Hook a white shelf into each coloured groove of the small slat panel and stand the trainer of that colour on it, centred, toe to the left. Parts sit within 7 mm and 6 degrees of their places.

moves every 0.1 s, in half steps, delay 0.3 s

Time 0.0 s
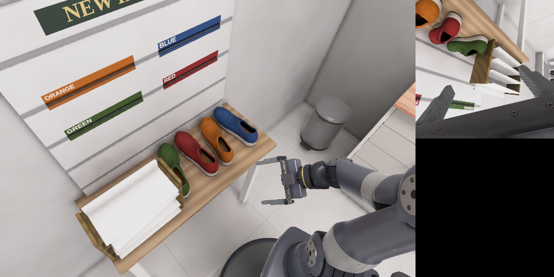C553 R547683347423562517512541409110e584578288

hold
B501497500
B503487500
B505475500
B508463500
B511453499
B512446499
B513441500
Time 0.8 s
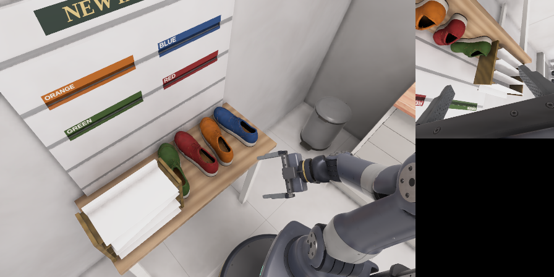C553 R550683356423562518512541410110e587578298

B514439500
B514440499
B513443499
B511447500
B509456500
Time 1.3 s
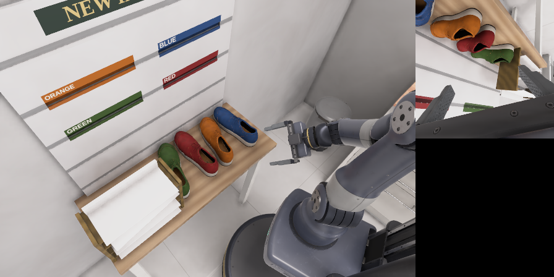C553 R560683388423562518512541409110e597578329

B508466500
B505478500
B502490500
hold
hold
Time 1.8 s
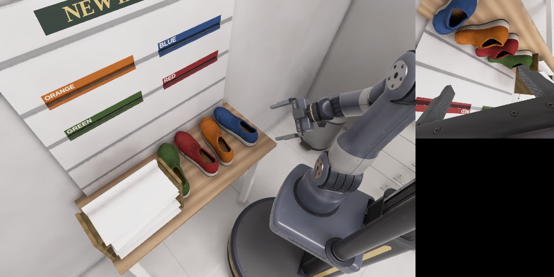C553 R567683410423562517512540409110e604578351

hold
hold
R480500497503500498460
R455502493505498496460
R431502486507496493460
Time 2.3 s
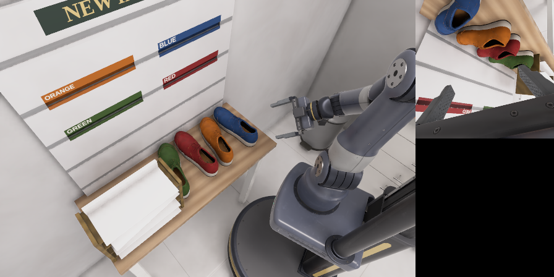C553 R567683409423562518512541409110e604578351

R414502483510496490460
R408500478513498491460
R410498474515498489460
R414492466515498489460
R416488459516500491460
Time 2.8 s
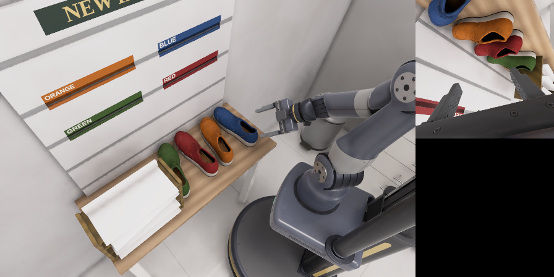C553 R548684405427566521517547413073e607578344

R420484451519500492467
R429482446520500493500
R432484440521500495500
R433488435522502496500
R434490429524502500500
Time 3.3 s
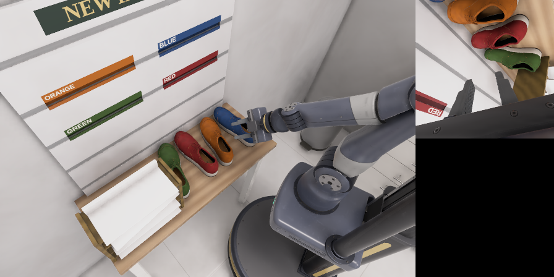C553 R525681393434568532522558422028e614579346

R436494425527502503500
R437500422527502503500
R438504421528502504500
R441506419529502506500
R444508419529500506500
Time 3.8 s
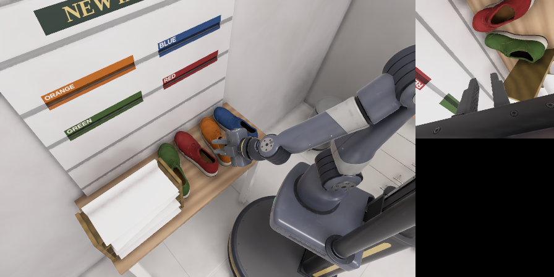C553 R508680372435559548521575437022e597578350

R446512418527502507500
R446514418529502509500
R446514415529502509500
R450514418529502509500
R450514418529502509500
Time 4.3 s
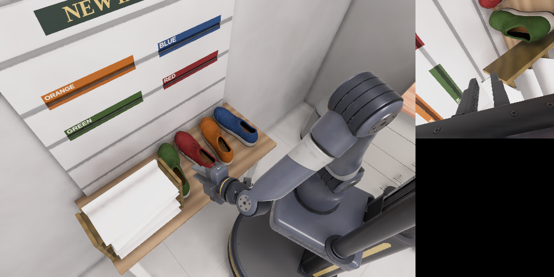C553 R492683349434539564514590459022e569587333

R451514415530502511500
R452516416530502511500
R456516418527502510500
R462512431523502508500
R472508448519500506500
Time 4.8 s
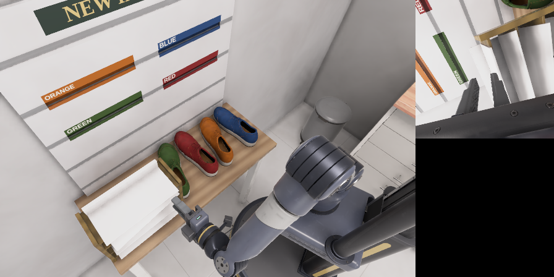C553 R479687325433514573505599486022e552607310

R483504470511500505500
R495502489
hold
R501498502500498500500
hold
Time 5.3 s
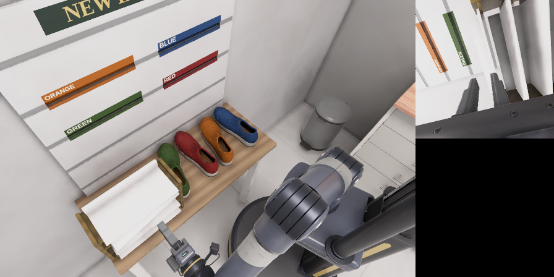C553 R472690312434500575500600500022e547620301

hold
hold
hold
R502498503
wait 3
R491506511
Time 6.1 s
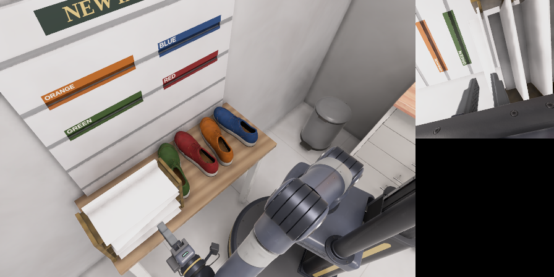C553 R472689313434500575500600500022e547619301

R479516525
R463522541498502501500
R453522551
R453514554
R459504549
R469498539
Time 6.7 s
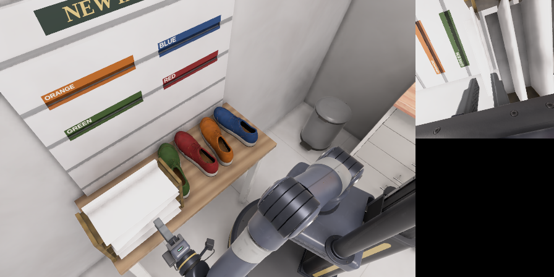C553 R466693319434500575499600499022e541623305

R478498531
R490498517
R497498507
hold
R502498499500500500478
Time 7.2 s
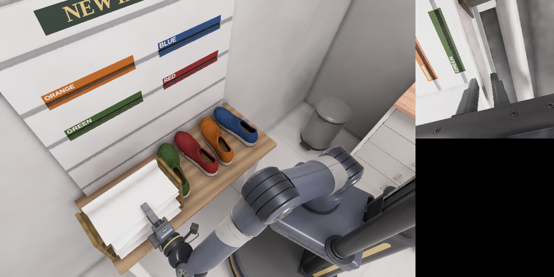C553 R456694330434500576499600499022e536624311

hold
hold
hold
hold
hold
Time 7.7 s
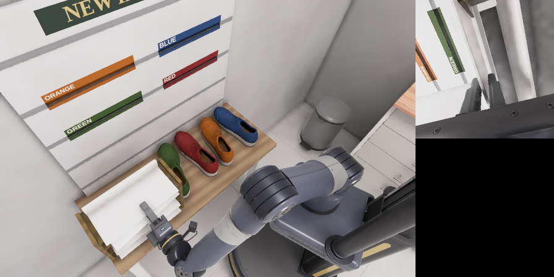C553 R456694330434500575499600499006e536625311

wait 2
R503482500
R502462503
R503444515
R502436530
R499436553500500500500
R496442572
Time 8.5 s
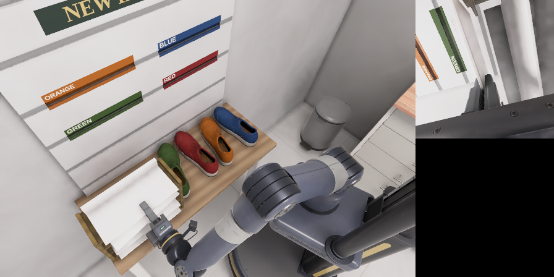C553 R456689330434501575500600499004e538619313

R492450585500500500500
R489460587
R484472591
R481480593
R476488589503500500500
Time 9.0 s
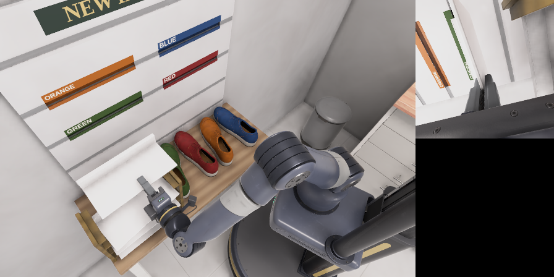C553 R454674348434501575500600499004e543607327

R473492582
R473496562
R479496535
R489498515501498502500
hold
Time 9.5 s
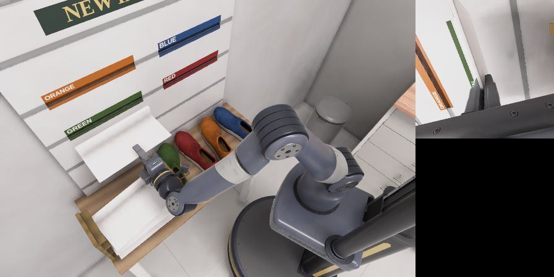C553 R447670371434500575500600500004e540606339

hold
hold
hold
hold
hold
hold
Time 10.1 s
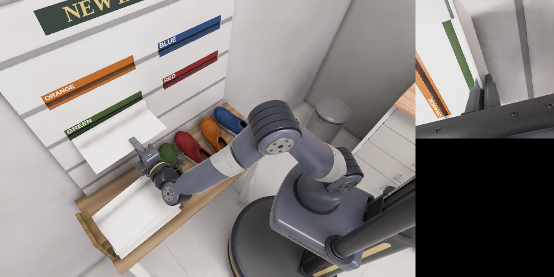C553 R444670374433500575500600500004e539607341

R504496499
hold
R503498500
hold
R499498506
R493496510498502501500
R487496517
R487498517
R489496515498500501500
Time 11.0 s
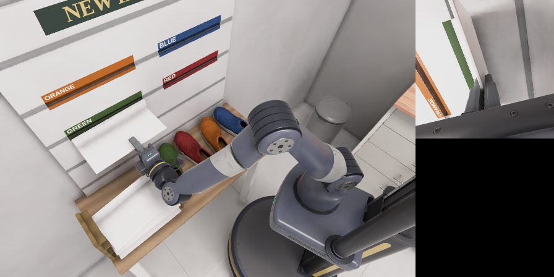C553 R444670375434500575500600500004e539607341

R492494513497500500500
R497498510
R501506504
R501512504
R501512502
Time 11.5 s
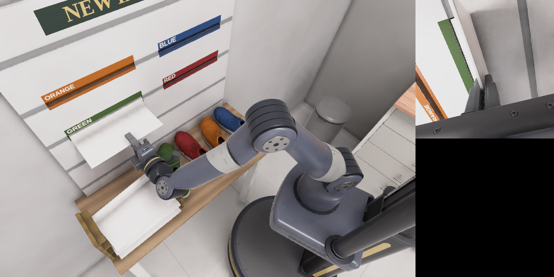C553 R441670378434501575500600498004e537608343

R503510500
R505508496501500502500
R506504495
hold
hold
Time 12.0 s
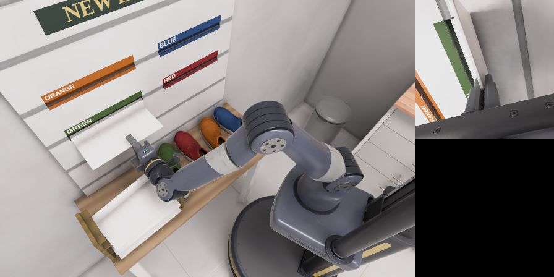C553 R441673378434500575499600499004e536610342

R506502495500500500518
hold
hold
hold
hold
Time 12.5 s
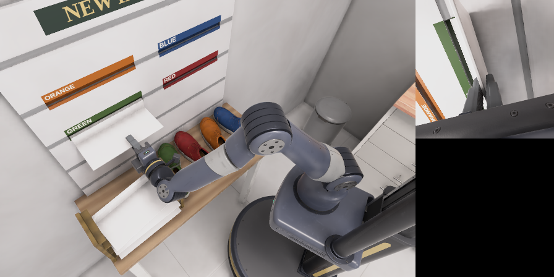C553 R441673377434499575499600500018e536610342

hold
hold
hold
R502498503
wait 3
R515498487
R531498468
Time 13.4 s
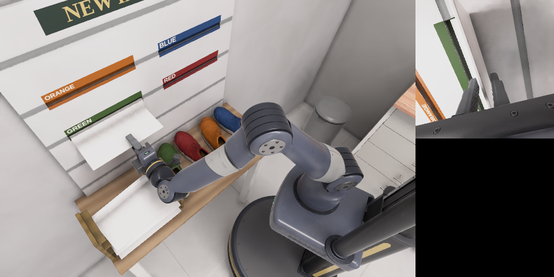C553 R441673378434500575499600500022e536610342

R544494448499500498500
R554492434499498498500
R556492420
R552498415497498500500
R548506413499496498500
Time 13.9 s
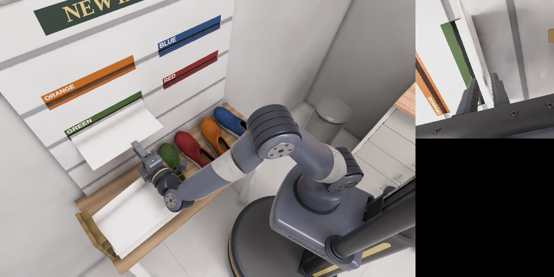C553 R450673367434501575500600499022e540606336

R545516416500496500500
R543524417501498502500
R542530418501498502500
R539540420501496502500
R535550425500496500500
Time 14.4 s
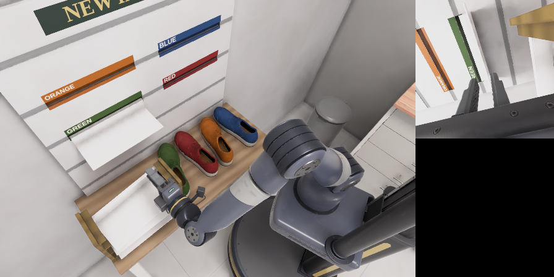C553 R463676343431501573500600499022e546605323

R528564433500496500500
R524574441500496500500
R520576449500496500500
R518574453500496500500
R513556466
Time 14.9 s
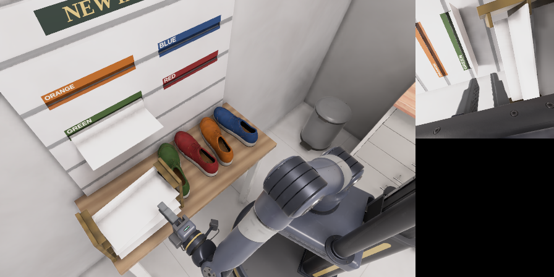C553 R472691323429500570500600500022e545616307

R509538479
R504518492
hold
hold
hold
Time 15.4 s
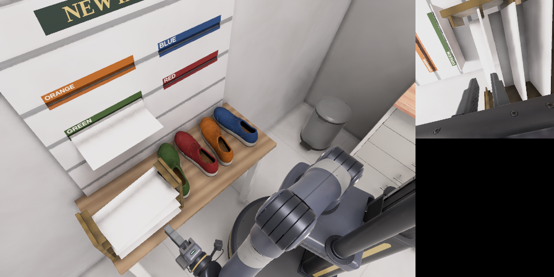C553 R475705315428500569500600500022e543628298

R488506511500498500500
R473514524
R459518539
R448516548
R448510550
R454504546
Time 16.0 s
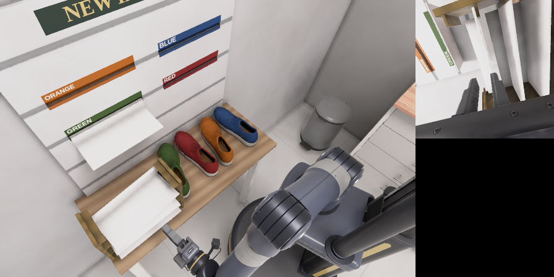C553 R471707318427500568500600500022e539630301

R464500539
R474498529
R486498515
hold
hold
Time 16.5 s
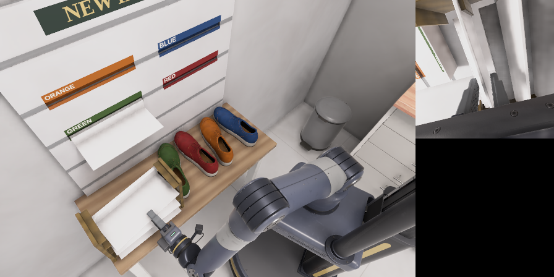C553 R458709330427500568500600500022e532633310

R503498500500500500478
hold
hold
hold
hold
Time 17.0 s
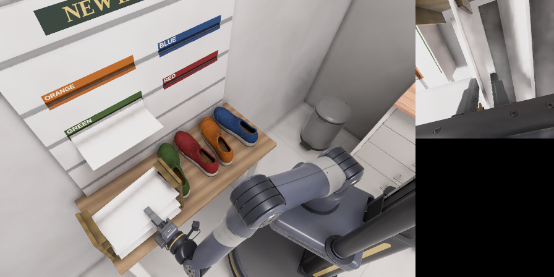C553 R457709331427500568500600500015e532633310

hold
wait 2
R515494484
R531492465500502500500
R549492445500506500500
R557496432501508502500
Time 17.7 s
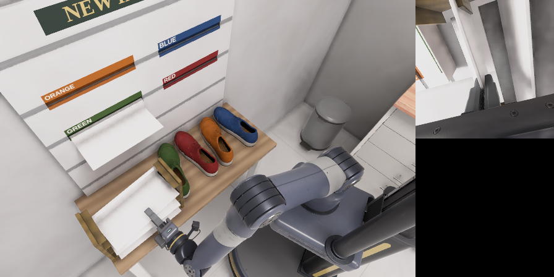C553 R458709330427500568500600500004e532633309

R562496425500508503500
R562496425498508501500
R556496437500508500500
R550492454501506502500
R547474493502502503500
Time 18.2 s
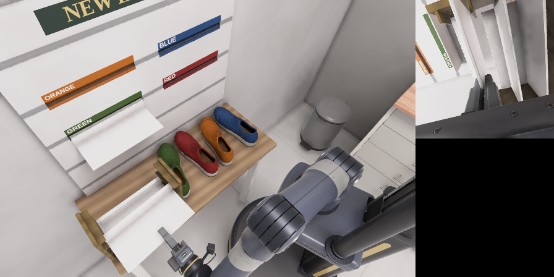C553 R473708311432500573500600499004e542633295

R546452533505498504500
R551440557505498504500
R555434566505500504500
R556436573
R552444579502500503500
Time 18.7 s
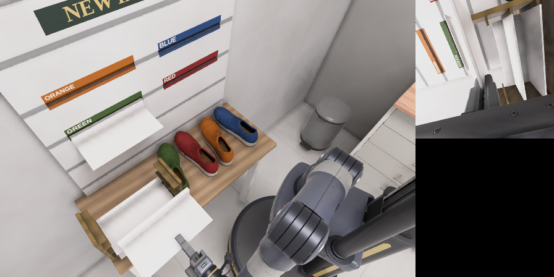C553 R487700312432497574498600502004e550624294

R547452589
R540458597
R534466599
R531472601500502500500
R528476603
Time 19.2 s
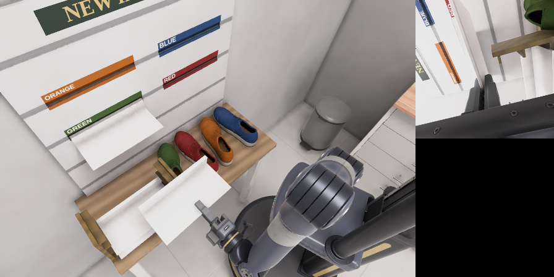C553 R500685335432494573496600504004e555607307

R527478606499502498500
R528480603
R527482606499502498500
R527482606499502498500
R526484604499502498500
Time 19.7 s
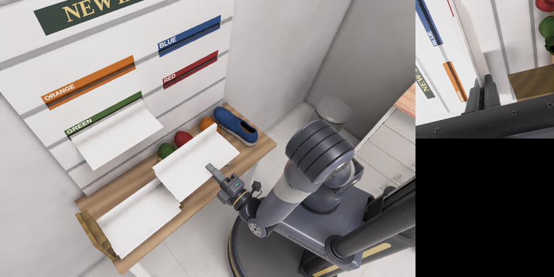C553 R507679363432495573497600503004e555597325

R526484604499502498500
R525484603497502500500
R522484605497502500500
R520486606
R515488605500502500500
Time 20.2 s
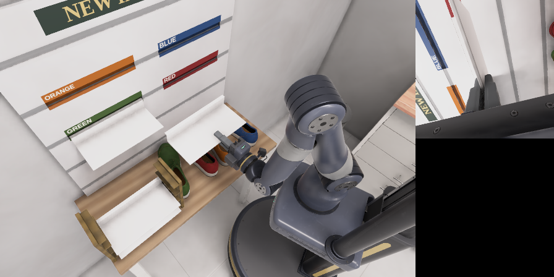C553 R513674392433498574499600502004e558591349

R507488606499502498500
R497488606497500500500
R487490598
R478494572500500500500
R476496545
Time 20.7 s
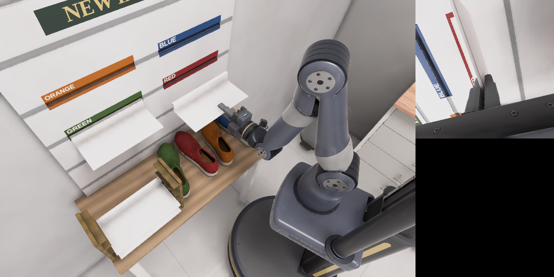C553 R515671422434500575500600500004e568588371

R484498519
R495498506
hold
hold
hold
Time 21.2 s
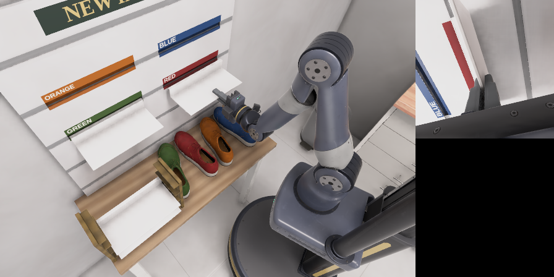C553 R511670433434500575500600500004e569589376

hold
R500500497
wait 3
R492496506
R485494513500500503500
R483496517
R486498518
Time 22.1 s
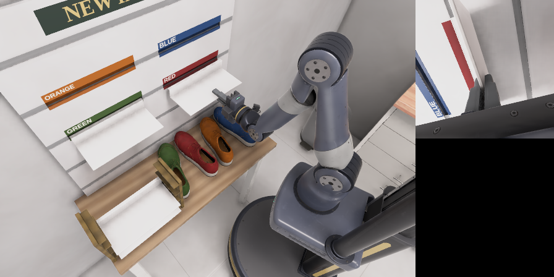C553 R510670433434500575500600500004e569589376

R489496515500500500500
R493496510499500498500
R496502505
R500508503
R500514503
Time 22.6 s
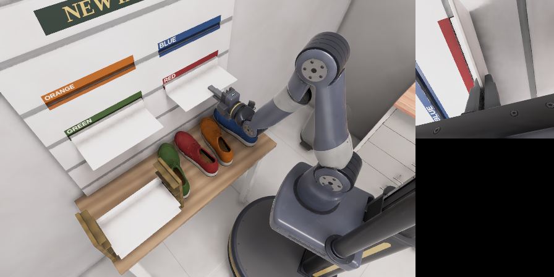C553 R506670437434500575500600499004e568590377

R500512500
R502510496
R505506494501500502500
R506504495501500502500
hold
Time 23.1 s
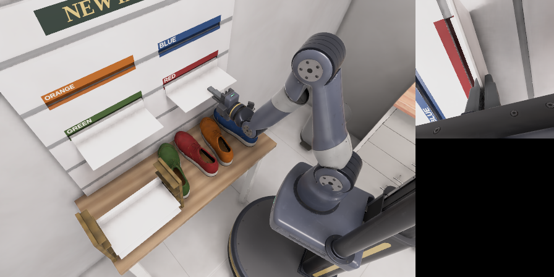C553 R506672437434500575499600499004e566592379

hold
R506502495499500498518
hold
hold
hold
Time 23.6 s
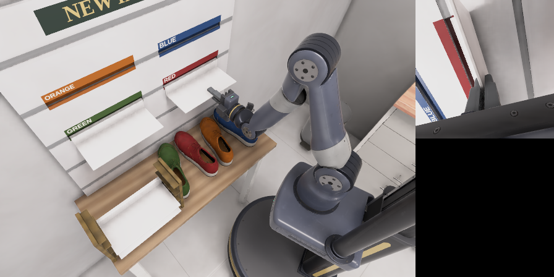C553 R506672437434498575498600501004e565592380

hold
hold
R515500484
R530500466
R534502455501498494500
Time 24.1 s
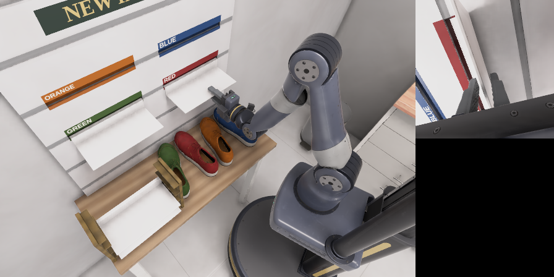C553 R507673436434499575499600500022e565592380

R530504453504496485526
R517512455507494475500
R501520457508492470500
R492524454507492465500
R489528451506492464500
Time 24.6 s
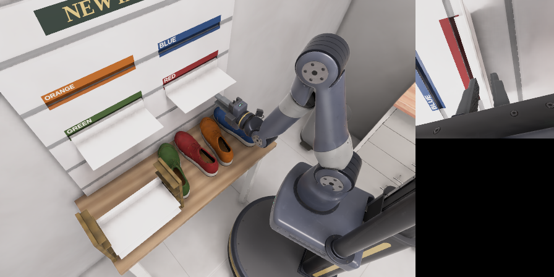C553 R514674425432504573510599503031e568589374

R486530451507490465500
R484532450507490465500
R485534449507490465500
R484534447507490465500
R485534449506490464500
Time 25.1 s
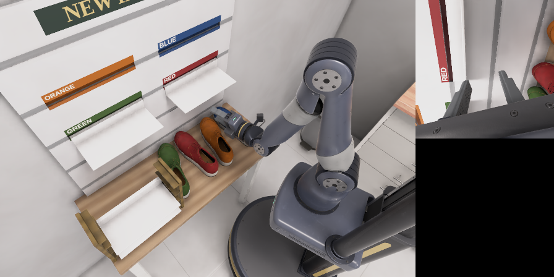C553 R510683412431522568541590512048e568587366

R484534447504488465500
R485536449505488466500
R486536451507488465500
R487536448507488465500
R488534449505488466500
